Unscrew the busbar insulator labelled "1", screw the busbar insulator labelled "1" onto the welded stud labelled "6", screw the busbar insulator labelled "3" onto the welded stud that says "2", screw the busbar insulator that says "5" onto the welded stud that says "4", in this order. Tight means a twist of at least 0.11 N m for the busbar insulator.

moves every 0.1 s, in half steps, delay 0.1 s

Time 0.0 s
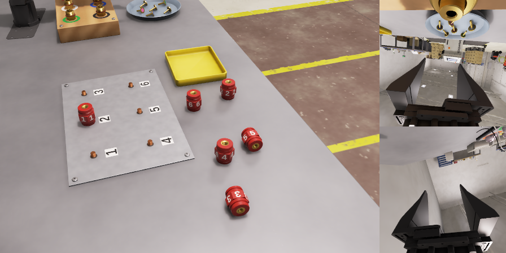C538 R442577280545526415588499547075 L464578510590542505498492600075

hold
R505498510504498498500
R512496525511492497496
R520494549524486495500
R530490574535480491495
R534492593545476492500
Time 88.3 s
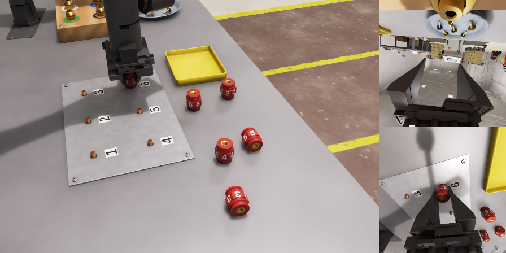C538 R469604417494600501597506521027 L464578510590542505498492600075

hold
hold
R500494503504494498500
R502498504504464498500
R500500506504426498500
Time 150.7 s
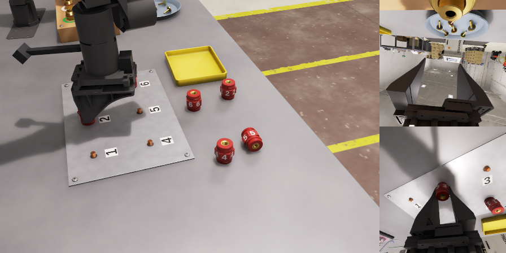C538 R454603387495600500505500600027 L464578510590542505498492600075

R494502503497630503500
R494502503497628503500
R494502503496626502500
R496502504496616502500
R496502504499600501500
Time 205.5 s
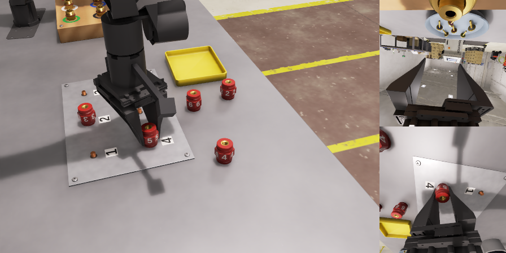C538 R483605372495600501422497437027 L464578510590542505498492600075

hold
R504496501501498496495
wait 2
R504500501499538499500
R506502500497576500500
R506502497494608503500
R504500498493620502500
R503500497493630502500
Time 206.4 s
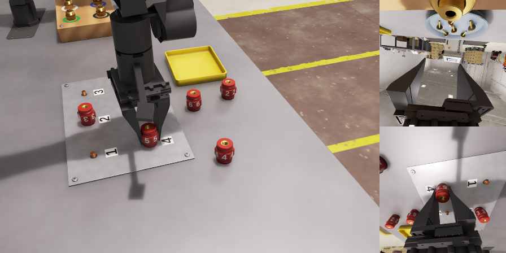C538 R483605371495600502403495475027 L464578510590542505498492600075

R503500497493628502500
R501500499494630503500
R500500500494628503500
R500500500494628503500
R500498503494630503500
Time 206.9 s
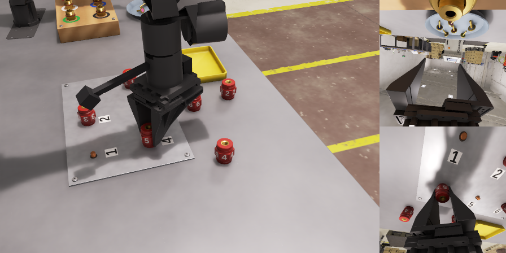C538 R483604371495600502434496575027 L464578510590542505498492600075

R499498504496630504500
R499496504497628503500
R499496504497628503500
R499496504497628500500
R500494506499630501500
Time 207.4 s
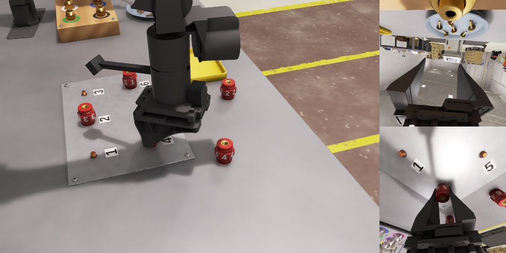C538 R483604371496600502537500593027 L464578510590542505498492600075

R500494506499628501500
R499494504499628501500
R500494503499626501500
R500494506499616501500
R500494506499600501500
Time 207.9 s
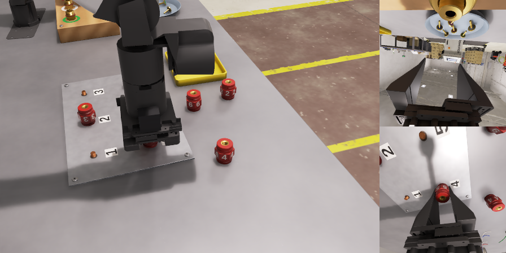C538 R483604372496600502599504510027 L464578510590542505498492600075

R502494504500564500500
R503492503501528499516
hold
R502492504503502497500
hold
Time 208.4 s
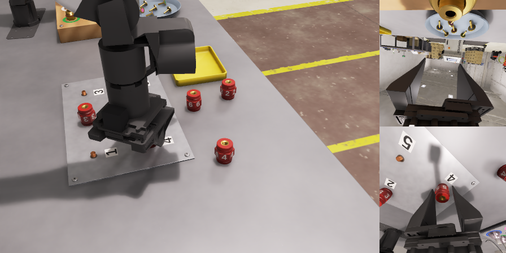C538 R483604372495600502593505464043 L464578510590542505498492600075

R502494504503496497500
R500498503504464498500
R503498503507426498500
R506500500507396498500
R504500498506382497500
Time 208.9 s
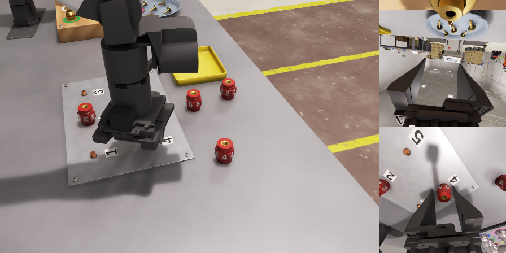C538 R482604372496600503598505479043 L464578510590542505498492600075

R500500500506374497500
R501500499507372498500
R503502503507372498500
R503504503506372497500
R503504503506370497500
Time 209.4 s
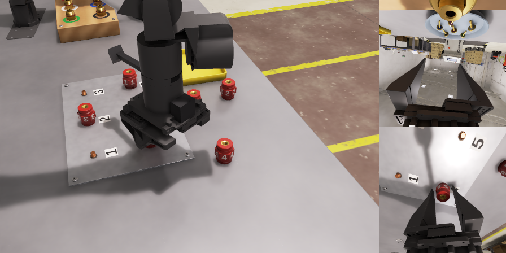C538 R483604372495600503560501580043 L464578510590542505498492600075

R504504501504372498500
R503502500504372498500
R500500500506374497500
R503498500506370497500
R501496501507370495500
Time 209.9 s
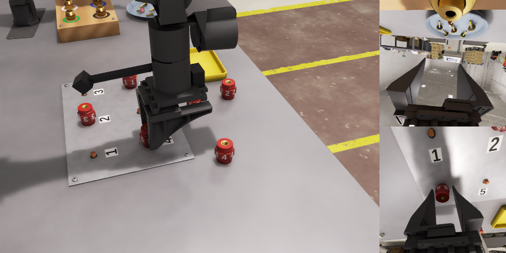C538 R483604372495600502456496590043 L464578510590542505498492600075

R500494500505370494500
R501494501505370494500
R503496503507372495500
R501500501507374495500
R499500501506386497500
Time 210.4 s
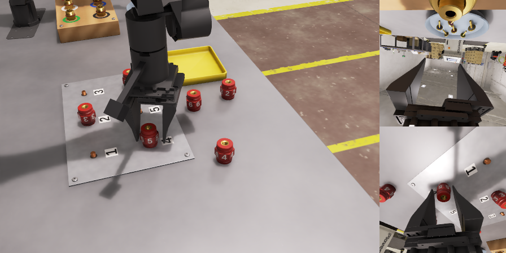C538 R484604372495600502400495500043 L464578510590542505498492600075

R497498503504402496500
R499498504503438497500
R497498503501472499480
hold
hold
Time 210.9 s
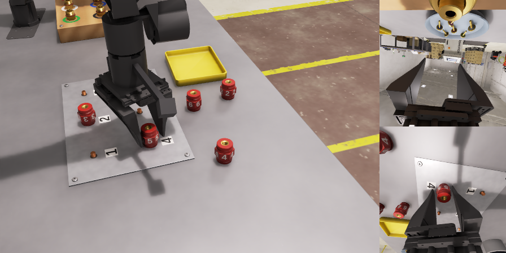C538 R484605372495600502422497438030 L464578510590542505498492600075

hold
hold
R503496503501498496495
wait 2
R503500503499536499500
R503502503496576502500
R504502501494608503500
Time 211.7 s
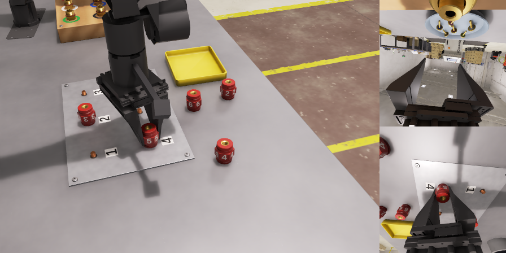C538 R483605372495600501414496450027 L464578510590542505498492600075

R503502500494622503500
R501502501494626503500
R503502503494628503500
R503502503494628503500
R503502503494628503500
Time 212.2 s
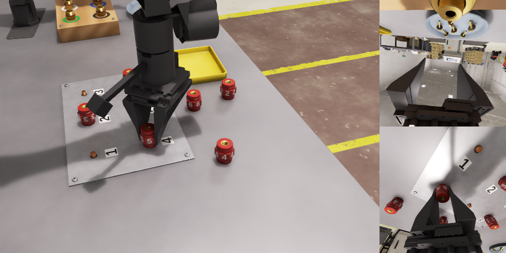C538 R483604371495600501414495550027 L464578510590542505498492600075

R502502504496628502500
R502502504496628502500
R502500504497628503500
R499496504497628503500
R499496504497630503500
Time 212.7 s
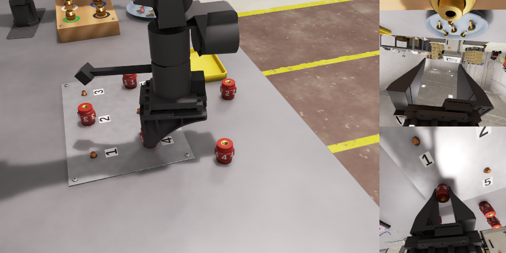C538 R483604371495600502504498600027 L464578510590542505498492600075

R502496504497632500500
R502496504497628500500
R502496504499630501500
R502496504499628501500
R502498504497626500500
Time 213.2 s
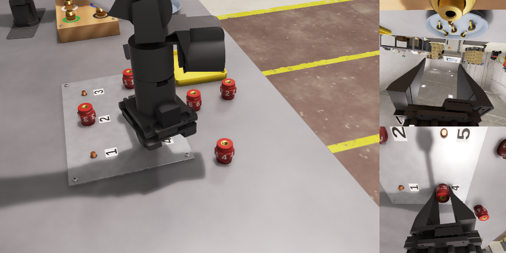C538 R483604372496600502591503541027 L464578510590542505498492600075

R502498507497616500500
R502498504499600501500
R502496504500562500500
R502496504501526499516
hold
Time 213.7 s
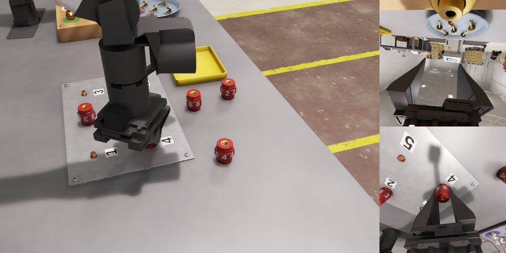C538 R483604372495600502593505465027 L464578510590542505498492600075

hold
hold
R500496503503494497500
R501498501504464498500
R503500503506426497500
R506500500506396497500
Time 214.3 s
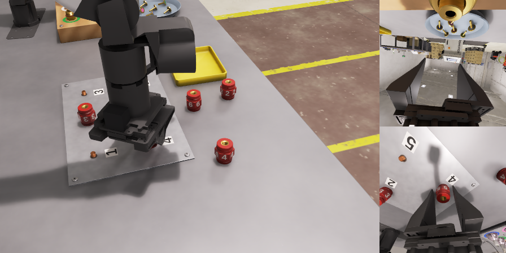C538 R483604372496600503596505472043 L464578510590542505498492600075

R504500498506382497500
R501500499507374498500
R500502497507372498500
R500502500506372497500
R500502503506370497500
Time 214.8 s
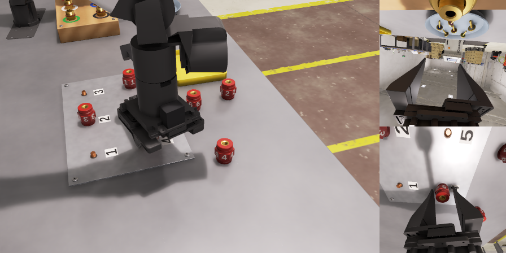C538 R483604372495600503576502565043 L464578510590542505498492600075

R503502503506370497500
R506502500506370497500
R504502498506372497500
R503502500504370498500
R501500501506372497500
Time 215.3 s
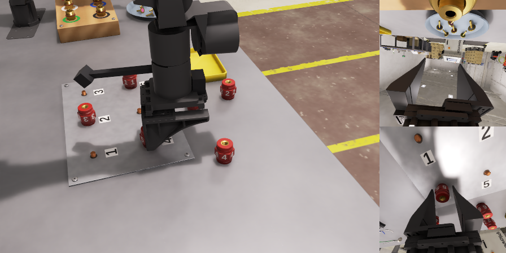C538 R483604372495600503476496597043 L464578510590542505498492600075

R501498501504372496500
R499498499504370496500
R500496500504372496500
R501496501507372495500
R500498503507372495500
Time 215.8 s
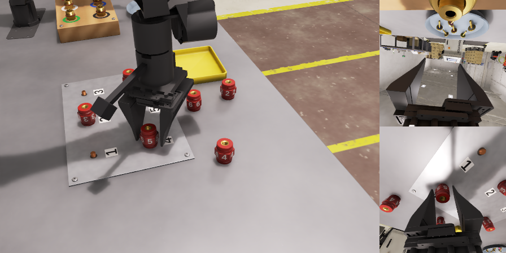C538 R483605372495600502406495533043 L464578510590542505498492600075

R499498504506384497500
R499498504504402496500
R500498503503440497500
R499498501501474499480
R499498501
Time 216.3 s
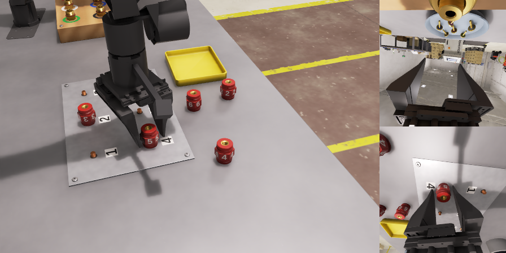C538 R484605372496600502420498440043 L464578510590542505498492600075

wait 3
R503496503501500496495
hold
hold
R504500501500532500500
R506502500497566500500
R506502500496598502500
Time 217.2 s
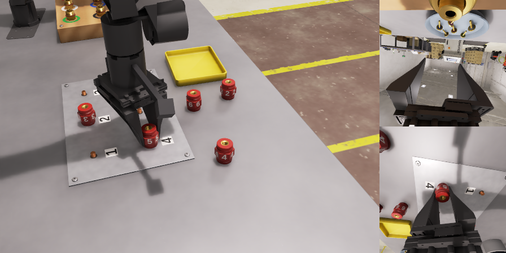C538 R483605372495600502418497442027 L464578510590542505498492600075

R504502498494612503500
R503502500494618503500
R501502501494620503500
R501502501494620503500
R501502501494618503500
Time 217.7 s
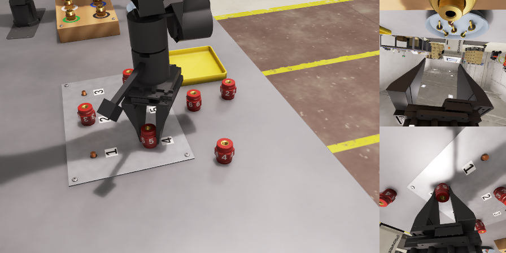C538 R483605371495600502402495520027 L464578510590542505498492600075

R500502503496618504500
R499502504496620504500
R497502503496620504500
R499500504497620503500
R499498504499618504500
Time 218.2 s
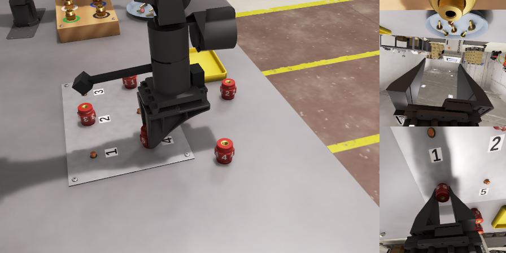C538 R483604371496600502477497597027 L464578510590542505498492600075

R499494504499618501500
R499494504500608500500
R500494506500596500500
R500494506501578501500
R500494506503562500500
